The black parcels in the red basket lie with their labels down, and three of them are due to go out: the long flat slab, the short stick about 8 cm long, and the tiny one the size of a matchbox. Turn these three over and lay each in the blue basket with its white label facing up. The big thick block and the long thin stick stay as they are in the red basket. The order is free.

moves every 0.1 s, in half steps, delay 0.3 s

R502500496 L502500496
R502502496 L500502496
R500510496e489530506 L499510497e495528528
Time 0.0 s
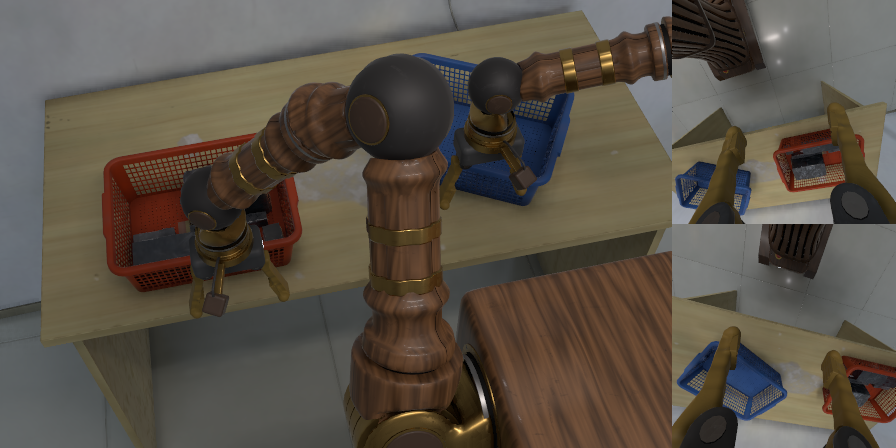C553 R544744443500600500402500480100e617670430 L459739397501600500402501480100e511631372

R502522496e489544506 L499522497e495540528
R502536496e489558506 L499536497e496556526
R501548498e489570506 L500548496e495566528
R501560498e488578508 L500560496e490572530
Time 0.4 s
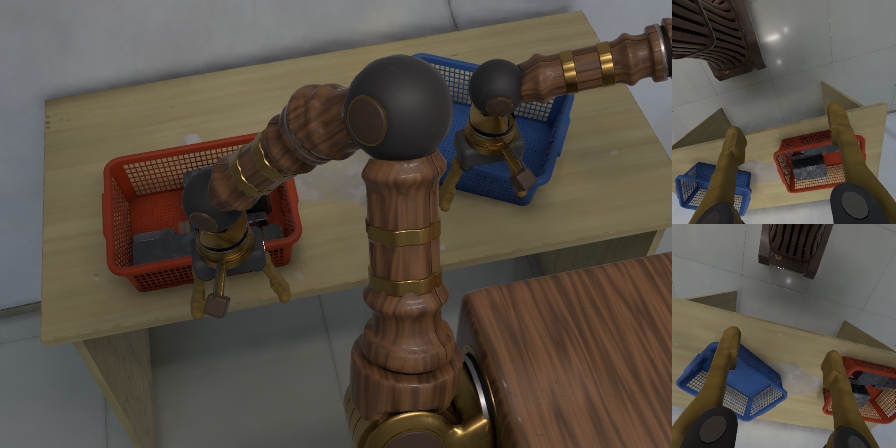C553 R544745443500600500402500480100e617670430 L459740397501600500402501480100e510632372

R502562496e488578508 L502562496e490572530
R502560496e488576508 L501560498e490572530
R500552496e489572506 L502552496e495570528
R500550496e489572506 L500550496e496568526
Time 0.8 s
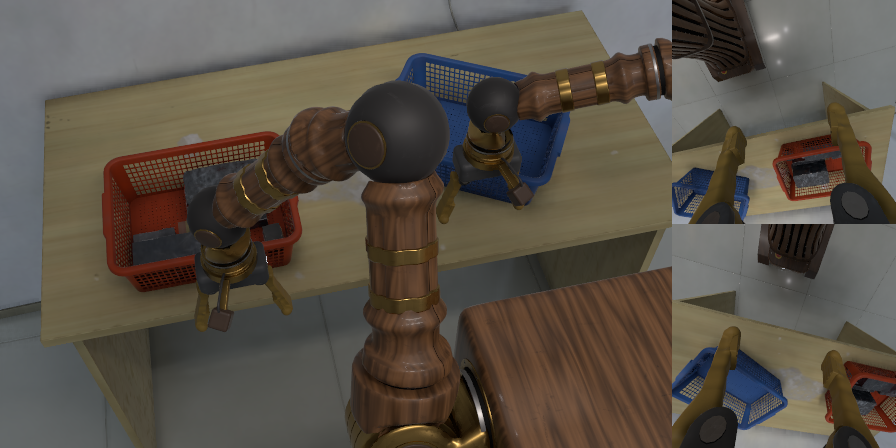C553 R544754443500600500402500480100e617678430 L459749397501600500402501480100e510639372

R500550496e491572507 L500550496e496568526
R502550496e491570507 L499550497e496568526
R502552496e491570507 L499550497e496568526
R502548496e491570505 L499548497e497568527
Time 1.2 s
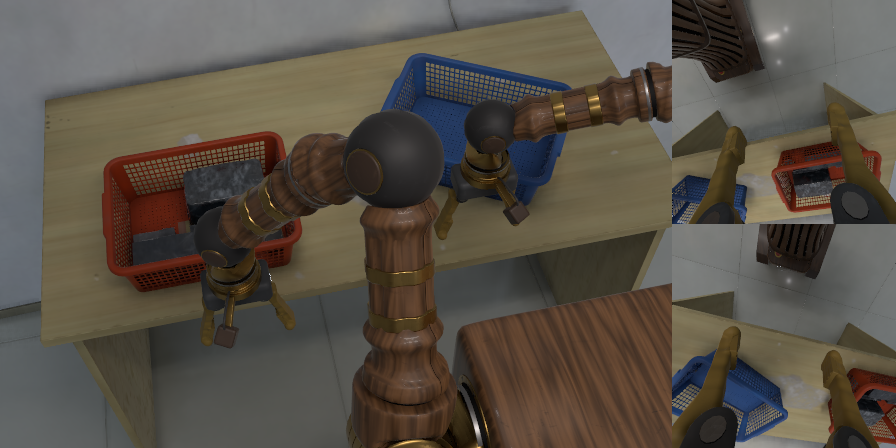C553 R544764443500600500402500480100e617687430 L459758397501600500402501480100e509648373

R502550496e491570505 L500550496e497568527
R501550498e491570507 L502550496e497568527
R501548498e491568505 L502548496e498566525
R501548498e491570507 L501548498e496566524
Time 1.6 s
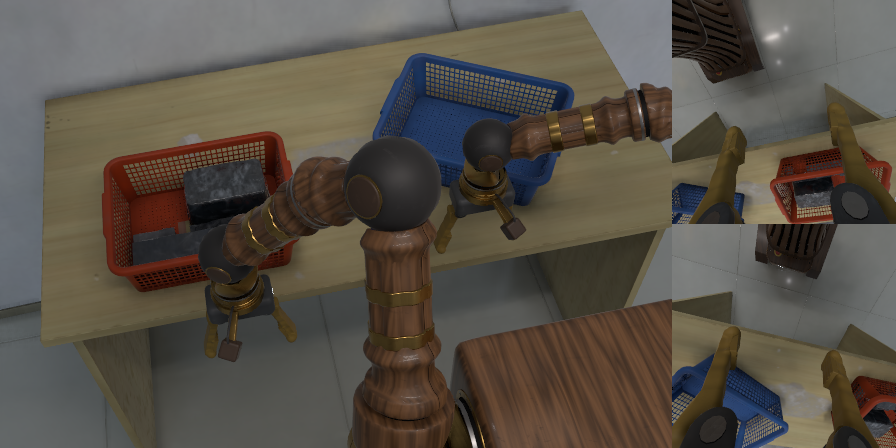C553 R544773443500600500402500480100e617696430 L459767397501600500402501480100e509657373

R500550496e491570505 L499550497e496568524
R500552496e491572505 L499552497e496570524
R502554496e491572505 L500554496e496570524
R502550496e491570505 L500548496e499568523
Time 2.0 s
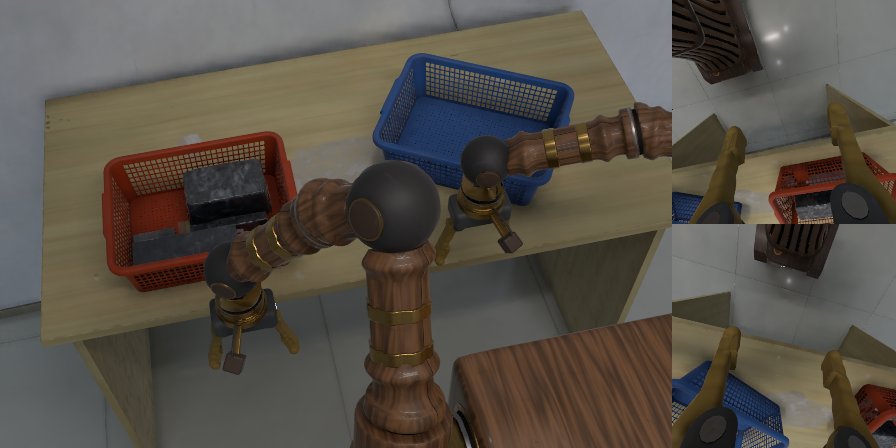C553 R544781443500600500402500480100e617705430 L459776397501600500402501480100e509666373

R502540496e492566503 L502540496e504566521
R502528496e492554503 L501528498e504554521
Re491540505 Le502538522
R501504498 L499504497
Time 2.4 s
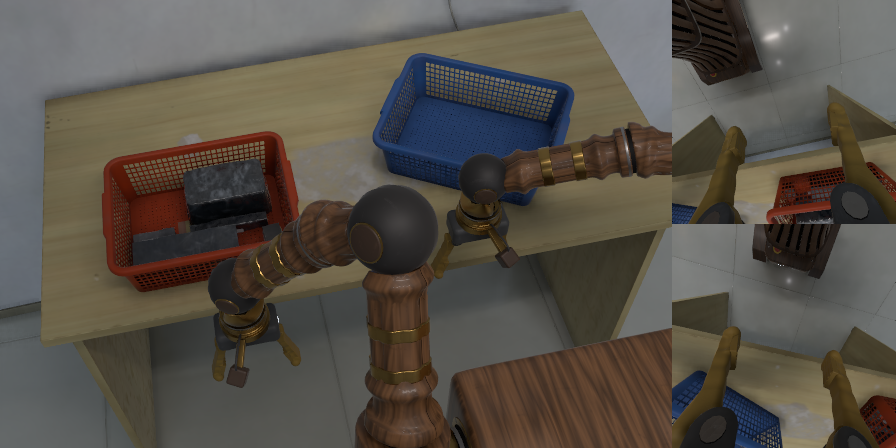C553 R544790443500600500402500480100e617714430 L459785397501600500402501480100e509675373

hold
hold
hold
L499490517500512500472
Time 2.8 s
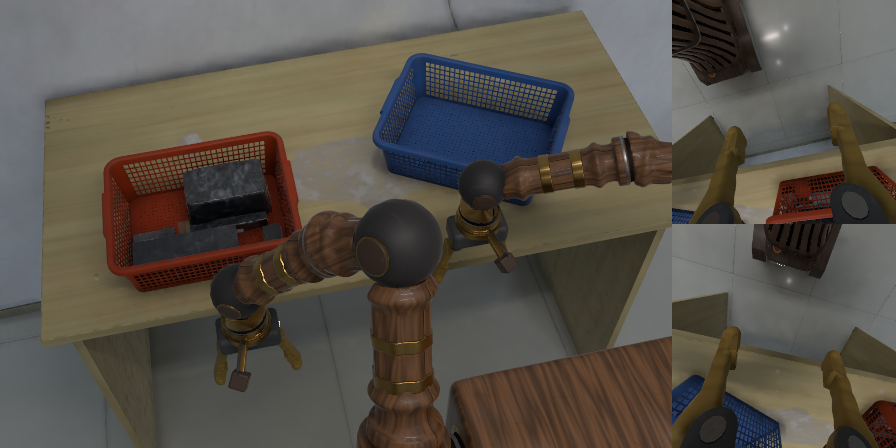C553 R544793443500600500402500480100e617719430 L459787397500600500402500480100e511680372

L499480539500526500500
L499470560500540500500
L499468569500546500500
L500466574502548501500e490522535
